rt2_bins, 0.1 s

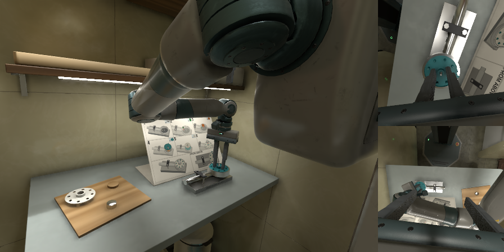R 355 36 433, -1 -1 -100, 1 100 -1, 128. L 434 -112 66, 0 0 -100, 85 52 0, 26. Base. Camera -113 429 406, 81 -54 -22, -54 -84 8

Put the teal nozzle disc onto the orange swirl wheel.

0 128 128 128 128 128 128 0 128 128 129 128 128 128 193 128 128 128
